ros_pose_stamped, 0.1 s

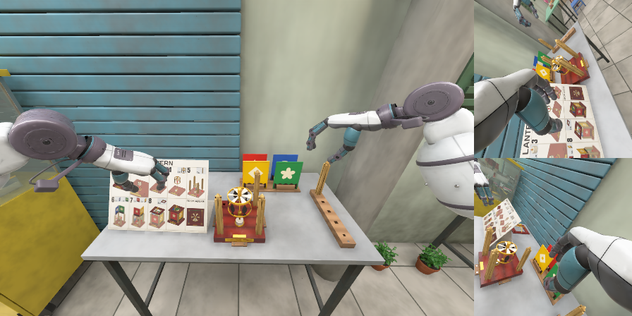R 718 -285 355, 19 25 -95, 71 63 31, 52, tips 21 22 153, 34 94 154, 9 94 154. L 641 287 271, 37 14 -92, -36 93 0, 50, tips 21 -23 153, 34 -93 155, 9 -94 155. Base. Head 0 29. Camera 242 0 588, 88 0 -48, 0 -100 0
right_pose: {position: {x: 0.7175, y: -0.2846, z: 0.3553}, orientation: {x: 0.402, y: 0.902, z: 0.155, w: 0.035}}
right_gripper: {position: 0.0522}
right_thumb: {thumb_x: 0.0214, thumb_y: 0.0216, thumb_z: 0.1532}
right_index: {index_x: 0.0339, index_y: 0.0942, index_z: 0.1545}
right_middle: {middle_x: 0.0093, middle_y: 0.0941, middle_z: 0.1542}
left_pose: {position: {x: 0.6413, y: 0.2873, z: 0.2711}, orientation: {x: -0.180, y: 0.962, z: 0.036, w: 0.201}}
left_gripper: {position: 0.0503}
left_thumb: {thumb_x: 0.0214, thumb_y: -0.0225, thumb_z: 0.1535}
left_index: {index_x: 0.0339, index_y: -0.0928, index_z: 0.1546}
left_middle: {middle_x: 0.0089, middle_y: -0.0936, middle_z: 0.1550}
base: {forward: 0.0000, left: 0.0000, turn_left: 0.000}
head: {pan: 0.001, tilt: 0.498}

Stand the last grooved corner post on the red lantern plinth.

right_pose: {position: {x: 0.7478, y: -0.3194, z: 0.3476}, orientation: {x: 0.455, y: 0.873, z: 0.176, w: -0.010}}
right_gripper: {position: 0.0521}
right_thumb: {thumb_x: 0.0216, thumb_y: 0.0212, thumb_z: 0.1532}
right_middle: {middle_x: 0.0093, middle_y: 0.0938, middle_z: 0.1547}
left_gripper: {position: 0.0506}
left_thumb: {thumb_x: 0.0218, thumb_y: -0.0220, thumb_z: 0.1535}
base: {forward: 0.0001, left: 0.0002, turn_left: 0.000}
